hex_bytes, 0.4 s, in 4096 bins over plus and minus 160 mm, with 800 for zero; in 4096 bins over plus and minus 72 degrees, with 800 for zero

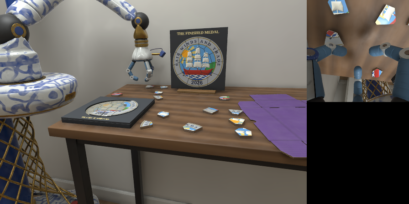R -53 197 958, 0 100 -2, -57 -2 -82, 48, tips 0 -32 132, 28 16 132, -27 16 132. Base. Camera 246, -1 30 95, 100 5 0

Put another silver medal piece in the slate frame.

76C579942803805767AA1800800800800800800800800800800800800
